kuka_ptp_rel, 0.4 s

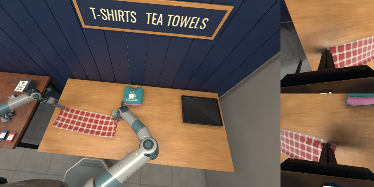R joints 92 54 -113 98 -74 52 -140, 605 -275 824, 3 38 -92, -8 -92 -38, 3. L joints 76 46 -88 88 -81 69 34, 649 225 826, -3 -38 -93, -7 -92 38, 2. Torso joints 682. Base. Camera 278 -496 1970, 47 2 -88, 10 -99 4

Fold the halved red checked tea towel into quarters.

R: PTP_REL {A1 1.03, A2 -0.49, A3 -1.31, A4 -0.83, A5 0.86, A6 -0.03, A7 -0.73}
R: GRIP(18.2)
L: PTP_REL {A1 0.05, A2 0.01, A3 0.02, A4 -0.17, A5 0.09, A6 0.17, A7 -0.18}
L: GRIP(19.9)
